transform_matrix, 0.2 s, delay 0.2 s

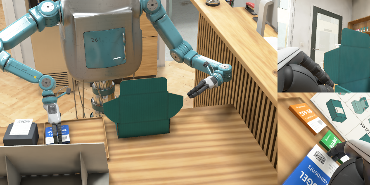R 438 -285 824, 0 0 -100, 100 -5 0, 96, tips 15 -16 120, 21 113 119, 4 113 120. L 453 315 928, 3 -87 -49, -83 25 -50, 0, tips 15 -41 124, 21 -51 126, 4 -50 125. Base. Camera 1937 -327 1913, -83 22 -52, 27 96 -1
right matrix: 0.049 0.999 -0.004 0.438 0.999 -0.049 0.002 -0.285 0.002 -0.004 -1.000 0.824; gripper: 0.096; thumb: 0.015 -0.016 0.120; index: 0.021 0.113 0.119; middle: 0.004 0.113 0.120
left matrix: -0.561 -0.827 0.028 0.453 -0.417 0.253 -0.873 0.315 0.715 -0.501 -0.487 0.928; gripper: 0.000; thumb: 0.015 -0.041 0.124; index: 0.021 -0.051 0.126; middle: 0.004 -0.050 0.125
base: 0.000 0.000 0.000

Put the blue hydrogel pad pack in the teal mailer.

right matrix: -0.116 0.993 -0.002 0.435 0.993 0.116 0.001 -0.284 0.002 -0.002 -1.000 0.897; thumb: 0.015 -0.006 0.123; index: 0.021 0.103 0.123; middle: 0.004 0.110 0.121
left matrix: -0.561 -0.827 0.028 0.452 -0.416 0.253 -0.873 0.315 0.715 -0.502 -0.486 0.928; thumb: 0.015 -0.045 0.123; index: 0.021 -0.048 0.125; middle: 0.005 -0.049 0.125
